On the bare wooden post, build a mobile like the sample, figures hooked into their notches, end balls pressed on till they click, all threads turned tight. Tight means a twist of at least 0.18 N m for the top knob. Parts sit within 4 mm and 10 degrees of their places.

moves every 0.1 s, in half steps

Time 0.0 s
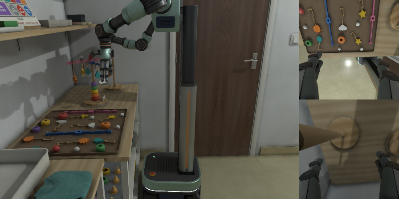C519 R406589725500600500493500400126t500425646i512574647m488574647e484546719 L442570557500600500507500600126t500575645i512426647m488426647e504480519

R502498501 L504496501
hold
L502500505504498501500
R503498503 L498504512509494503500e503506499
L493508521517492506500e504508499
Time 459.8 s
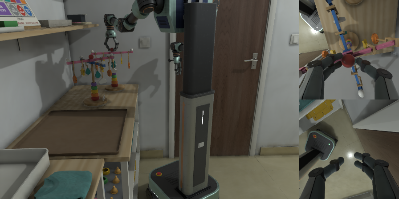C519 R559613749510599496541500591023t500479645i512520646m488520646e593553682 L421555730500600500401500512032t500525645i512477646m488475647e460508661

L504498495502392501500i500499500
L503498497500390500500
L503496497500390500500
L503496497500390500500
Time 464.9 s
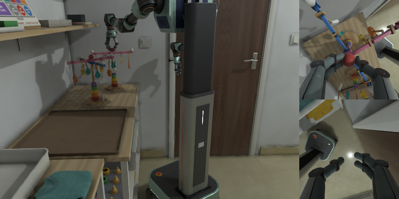C519 R559613749510599496541500591023t500479645i512520646m488520646e593553682 L422555731501600500584499446024t500521645i512481646m488479647e460508661

L499498496500608500500
L499498496500610500500
L499498496500612500500
L499498496502610501500
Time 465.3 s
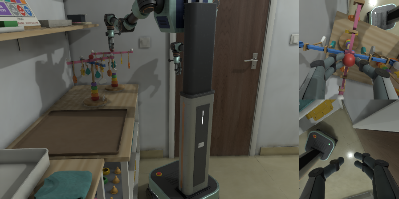C519 R559613749510599496541500591023t500479645i512520646m488520646e593553682 L422555730500600499520499402024t500521645i512481646m488480646e460508661

L499498496500612500500
L499498497500608500500
L501498498500608500500
L501498498500610500500
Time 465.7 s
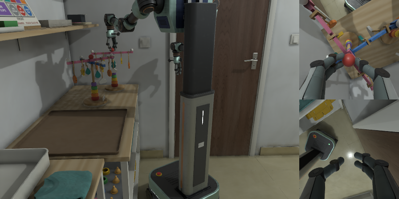C519 R559613749510599496541500591023t500479645i512520646m488520646e593553682 L422555730500600499443500418023t500521645i512481646m488480646e460508661

L501498498500610500500
L501498498500610500500
L501498498500612500500
L501498498501610498500
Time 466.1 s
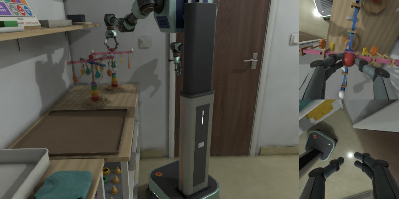C519 R559613749510599496541500591023t500479645i512520646m488520646e593553682 L422555730500600499401499485023t500521645i512481646m488480646e460508662

L501496498501610498500
L503498499502606501500
L503498499502590501500
L503496497500572500500
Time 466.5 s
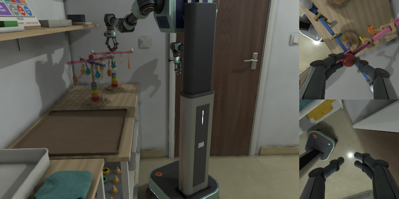C519 R559613749510599496541500591023t500479645i512520646m488520646e593553682 L422555731500600500418500557023t500521645i512481646m488479646e460508661

L503496497500540500500
hold
L503498497500502500500
hold
